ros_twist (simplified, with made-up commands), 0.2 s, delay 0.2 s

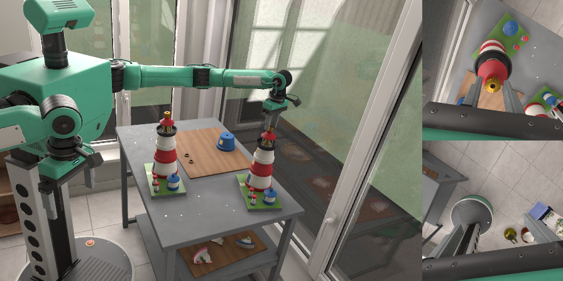R 413 -359 427, 0 0 -100, 0 -100 0, 110. L 721 469 334, 0 0 -100, -48 -88 0, 37. Base. Camera 874 -804 945, -27 83 -50, 93 36 11

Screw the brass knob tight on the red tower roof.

right_twist: {linear: {x: 0.000, y: 0.000, z: 0.000}, angular: {x: 0.00, y: 0.00, z: 0.00}}
right_gripper: {position: 0.110}
left_twist: {linear: {x: -0.002, y: 0.005, z: 0.000}, angular: {x: 0.00, y: 0.01, z: 2.11}}
left_gripper: {position: 0.037}
cmd_vel: {linear: {x: 0.000, y: 0.000}, angular: {z: 0.00}}
